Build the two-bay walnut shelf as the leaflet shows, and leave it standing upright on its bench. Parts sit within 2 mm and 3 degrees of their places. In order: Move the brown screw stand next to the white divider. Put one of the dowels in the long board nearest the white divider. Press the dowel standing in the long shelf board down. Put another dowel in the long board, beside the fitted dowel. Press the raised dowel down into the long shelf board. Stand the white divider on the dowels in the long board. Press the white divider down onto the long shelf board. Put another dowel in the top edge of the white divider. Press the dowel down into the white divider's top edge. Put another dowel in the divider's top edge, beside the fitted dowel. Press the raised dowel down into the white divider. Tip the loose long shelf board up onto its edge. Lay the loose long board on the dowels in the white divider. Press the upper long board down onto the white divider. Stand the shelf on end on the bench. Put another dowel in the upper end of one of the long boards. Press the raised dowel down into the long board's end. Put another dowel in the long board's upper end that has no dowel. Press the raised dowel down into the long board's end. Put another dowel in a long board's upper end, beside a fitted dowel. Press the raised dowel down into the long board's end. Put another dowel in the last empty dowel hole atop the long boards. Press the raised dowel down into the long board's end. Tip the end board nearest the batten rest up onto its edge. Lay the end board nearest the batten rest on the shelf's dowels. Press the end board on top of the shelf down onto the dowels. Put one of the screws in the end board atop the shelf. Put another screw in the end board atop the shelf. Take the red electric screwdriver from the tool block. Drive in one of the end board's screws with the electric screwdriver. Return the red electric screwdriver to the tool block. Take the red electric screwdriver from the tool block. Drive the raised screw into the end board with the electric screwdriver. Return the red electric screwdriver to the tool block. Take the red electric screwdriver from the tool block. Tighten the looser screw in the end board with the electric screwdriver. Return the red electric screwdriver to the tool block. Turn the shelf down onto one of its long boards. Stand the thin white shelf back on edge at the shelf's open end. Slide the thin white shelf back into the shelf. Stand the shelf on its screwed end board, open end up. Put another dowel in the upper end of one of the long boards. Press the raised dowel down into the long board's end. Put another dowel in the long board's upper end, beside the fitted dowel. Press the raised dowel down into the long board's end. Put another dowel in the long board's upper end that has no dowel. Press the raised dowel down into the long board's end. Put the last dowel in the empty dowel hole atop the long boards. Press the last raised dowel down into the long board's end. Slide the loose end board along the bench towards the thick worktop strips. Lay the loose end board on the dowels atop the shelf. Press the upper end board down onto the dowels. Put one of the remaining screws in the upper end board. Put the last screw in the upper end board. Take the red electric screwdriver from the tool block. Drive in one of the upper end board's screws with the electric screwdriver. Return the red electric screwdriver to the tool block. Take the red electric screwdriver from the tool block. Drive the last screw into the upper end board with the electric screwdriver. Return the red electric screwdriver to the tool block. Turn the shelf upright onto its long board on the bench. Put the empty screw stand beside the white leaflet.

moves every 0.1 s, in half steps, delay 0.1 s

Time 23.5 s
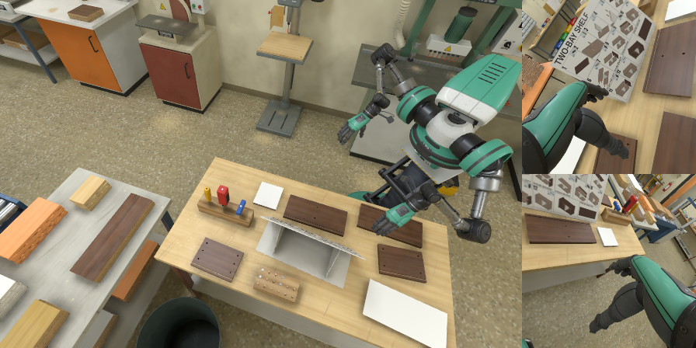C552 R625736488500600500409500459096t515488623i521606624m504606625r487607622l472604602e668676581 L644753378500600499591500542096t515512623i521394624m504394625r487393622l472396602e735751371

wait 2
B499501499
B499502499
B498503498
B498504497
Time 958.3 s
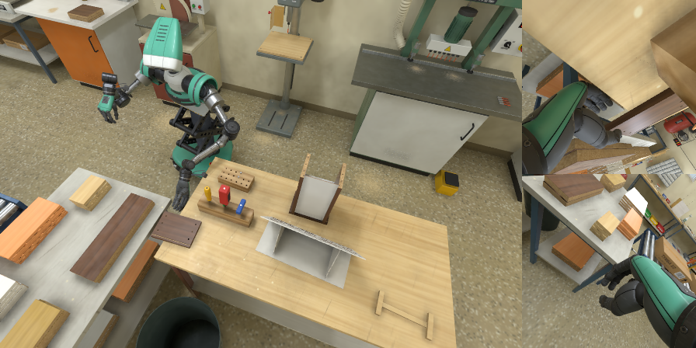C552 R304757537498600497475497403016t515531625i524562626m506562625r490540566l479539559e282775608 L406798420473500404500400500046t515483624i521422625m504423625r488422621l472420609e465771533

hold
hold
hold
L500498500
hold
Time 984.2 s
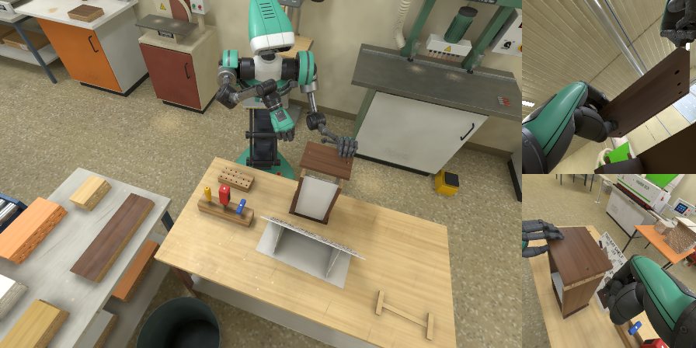C552 R542690441531595501534490406000t521544581i517548625m506544574r490540566l478539560e471694516 L593704430469498405507600496010t515468624i521443625m504443625r488445621l473446608e592761548

hold
R498498500
hold
hold
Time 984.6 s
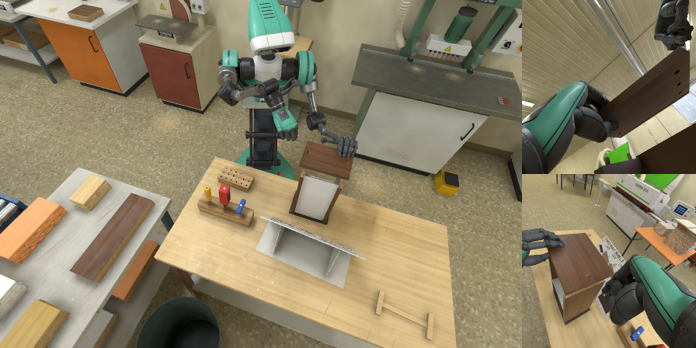C552 R542689440532595500533489406000t521544581i517548625m506544574r490540566l478539560e472693517 L592704430469498405507600496010t515468624i521443625m504443625r488445621l473446608e592761548

hold
hold
L500498500
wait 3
L500514500502500500500
L500530498502498500500
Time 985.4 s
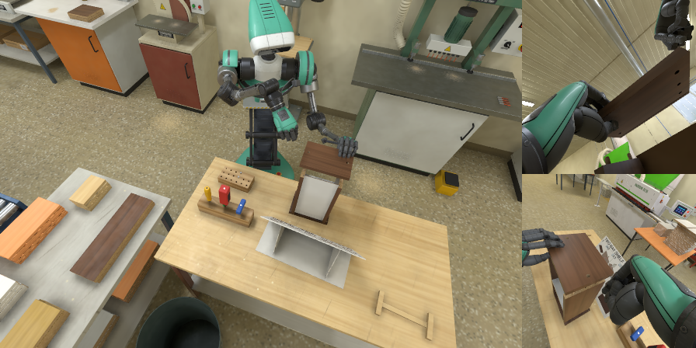C552 R542689440532595500533489406000t521544581i517548625m506544574r490540566l478539560e472693517 L592704430469498405507600496010t515468624i521443625m504443625r488445621l473446608e592762548

L501536496502498500500e501506510
L501530496t503452471l503505498
L500518500
L500506502
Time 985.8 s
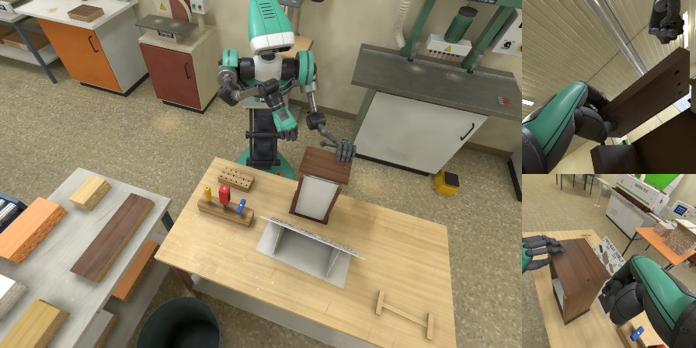C552 R542689440532595500533489406000t521544581i517548625m506544574r490540566l478539560e472693517 L593712429470500405508600497010t515468624i521443625m504443625r488445621l473446608e592763550

R500498502 L500496502500500500500
hold
L500498502
L498506502
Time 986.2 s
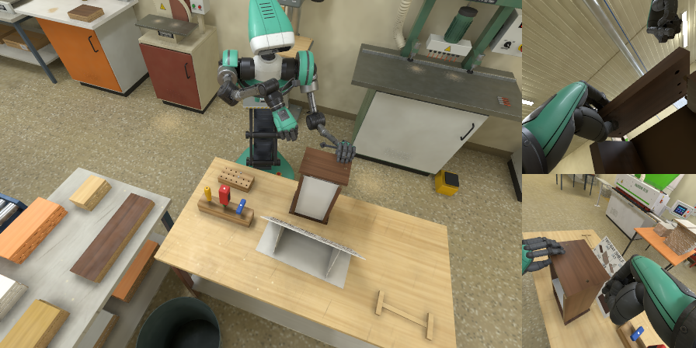C552 R542689440532595500533489406000t521544581i517548625m506544574r490540566l478539560e472693517 L593712429470500405508600497010t516468624i521443625m504443625r488445621l474446608e592763550

L498514500
L498514500
L500510502
L500508502e509502505
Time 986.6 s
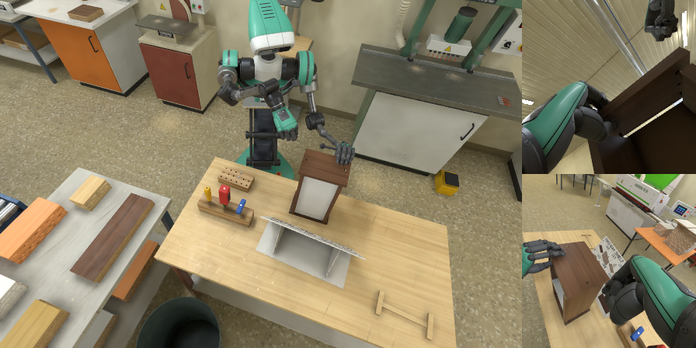C552 R542689440532595500533489406000t521544581i517548625m506544574r490540566l478539560e472693517 L592715429470500405508600497010t516468624i521443625m504443625r488445621l474446608e591763550

L500508502
hold
Lt503452471l501504498
hold
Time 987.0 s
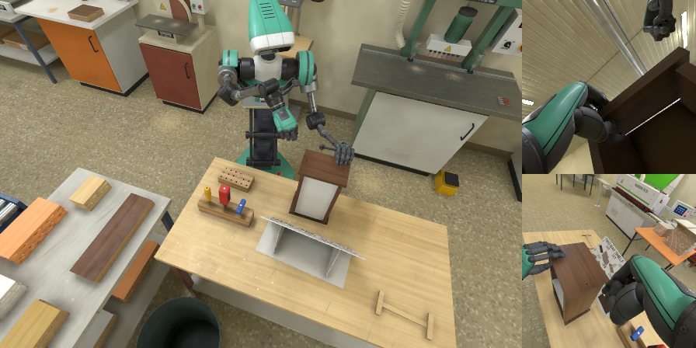C552 R542689441532595500533489406000t521544581i517548625m506544574r490540566l478539560e472693517 L592716429470499405508600497009t516467624i521443625m504443625r488445621l473446608e592763551

hold
L500506500502500500500t500473489i499515494m500505498r501503499l501502499
L500508500t500501500i500501500m500501500r500501500l501500500
Li500499500m500499500r500499500l500499500
Lt500502500i500499500m500499500r500499500l500499500
Lt500501499i500499499m500498499r500498499l500498500
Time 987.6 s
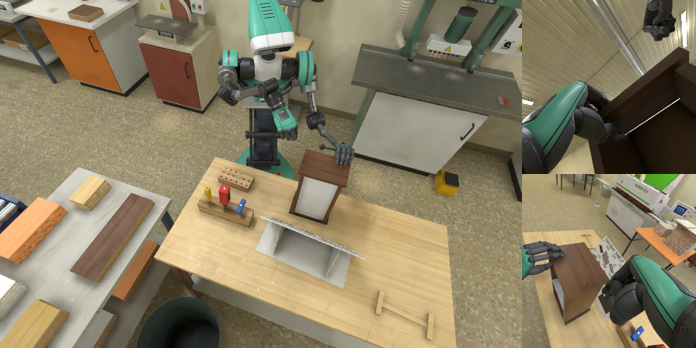C552 R542689441532595500533489406000t521544581i517548625m506544574r490540566l478539560e472693517 L592716429470500405508600497014t516469624i522440626m504441626r488442622l473444608e593763551

L500506502t500502499i500499499m500498499r500498499l500498500
L506504519t499506500i500493499m500492499r500491500l499492500
L511502538500500500500t499510501i499487499m500485500r500489500l498483501
L517500551t499513501i499481499m500483500r500485500l499482501
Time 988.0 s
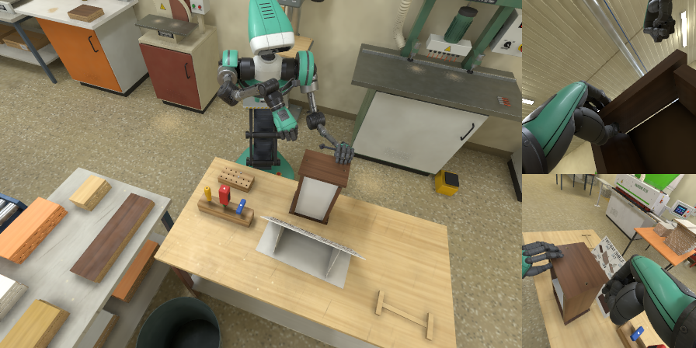C552 R542689440532595500533489406000t521544581i517548625m506544574r490540566l478539560e472693517 L593717433470500405508600498028t515475624i521432625m504432625r488434621l472435609e594765555

L519496555i499489500m500490500r500488500l500486500
L515496550t500505500i500496500m500497500l501493500
L511498542i500502501
L507500525
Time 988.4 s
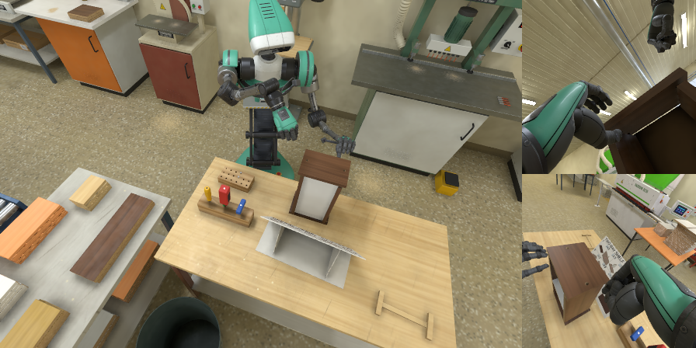C552 R543689441532595500533489406000t521544581i517548625m506544574r490540566l478539560e472693517 L597717444470500405508600498047t515484624i521422625m504423625r488422621l472421609e597769564

Li500501500
L500498500
hold
hold
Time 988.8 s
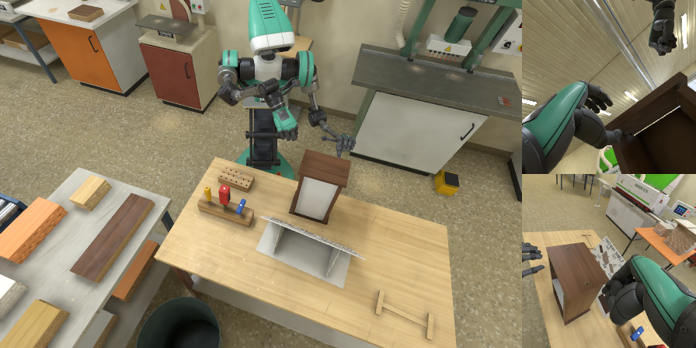C552 R542689441532595500533489406000t521544581i517548625m506544574r490540566l478539560e472693517 L597717444470500405508600497047t515484624i521423625m504423625r488422621l473421609e598769565

hold
hold
L498500500
hold
L500500500
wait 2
Lt505498500i500496500m500499500
Lt529483498i501480499m500487503r500495501l500499500
Lt549461486i503459491m500461500r499480501l497492499
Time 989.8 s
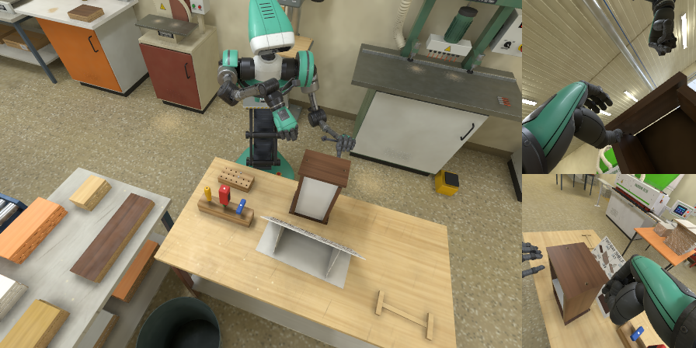C552 R542689441532595500533489406000t521544581i517548625m506544574r490540566l478539560e472693517 L597717444470500405508600497048t524480625i521416625m504419626r488421622l473420609e598769565

Lt548442469i505444476m500440488r497457494l493479494
Lt520434456i505456474m500442476r495445480l490469486
Lt491447462i503479484m500464478r496457477l491466477
Lt485470478i501493493m500485487l494479483
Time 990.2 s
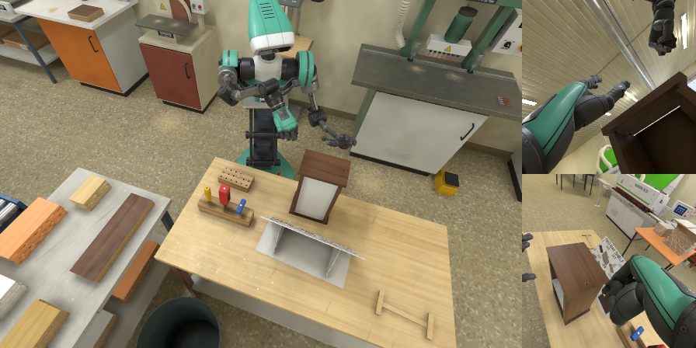C552 R542689441532595500533489406000t521544581i517548625m506544574r490540566l478539560e472693517 L597717444470500405508600497038t569408582i526360601m504352607r483364606l463388596e598769565

Lt492491493i499502502m500497497l498490490
Lt499507505i493522518m500522515r500507506l500499499
Lt494522513i490555529m500569520r502544521l501517512
Lt483535512i493580521m501599488r505588503l510561513
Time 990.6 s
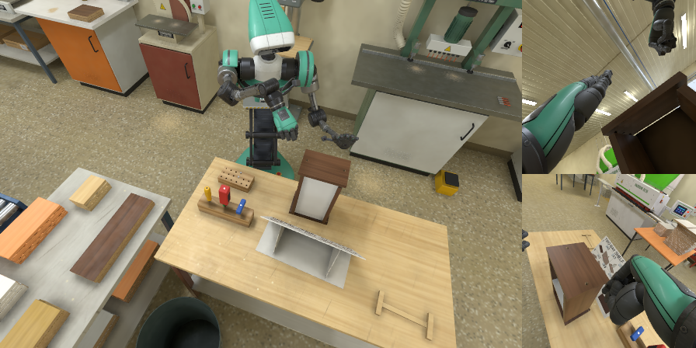C552 R542689441532595500533489406000t521544581i517548625m506544574r490540566l478539560e472693517 L597717444470500405508600497013t558407583i520382618m504376622r483371611l461383590e598769565

Lt470543502i498569507m502580458r507588464l515578484
Lt470536493m502538456r506554449l513559460
Lt481523494
Lt490511498i500505498m500502493l504503483
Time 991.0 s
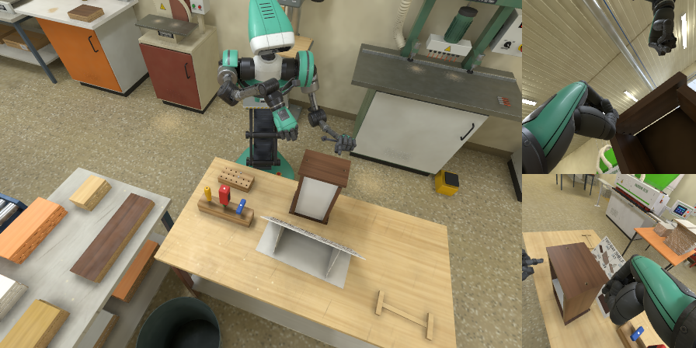C552 R542689441532595500533489406000t521544581i517548625m506544574r490540566l478539560e472693517 L597717444470500405508600498000t526453584i517448626m506456580r490460572l477461565e598769565

Lt496502497i500503499m500500495r500500494l501500495
L495500509t498502498i500502499m500500496
L484500526t499501498i500501500
L476498547
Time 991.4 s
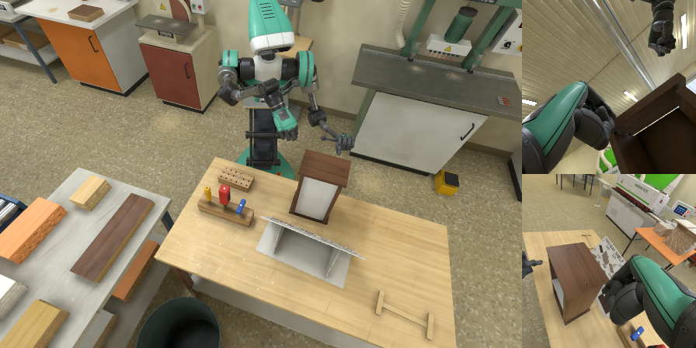C552 R542689440532595500533489406000t521544581i517548625m506544574r490540566l478539560e472693517 L596717447470500405508600498000t522456581i517452624m506456575r490460566l477461560e598770567

L467498564
L467498566
L473500553
L482500532
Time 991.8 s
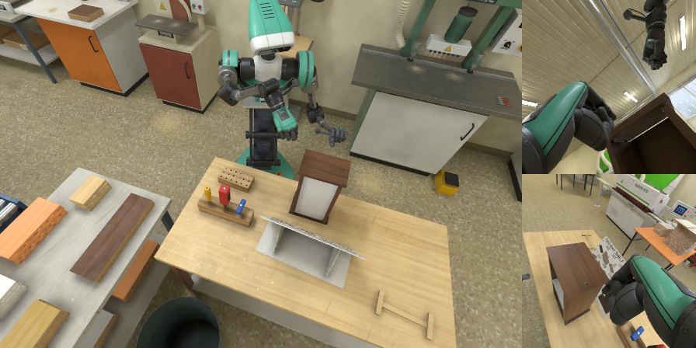C552 R542689441532595500533489406000t521544581i517548625m506544574r490540566l478539560e472693517 L590717459470500405508600498000t521456581i517452624m506456574r490460566l478461560e597774579

L492500511
hold
hold
hold
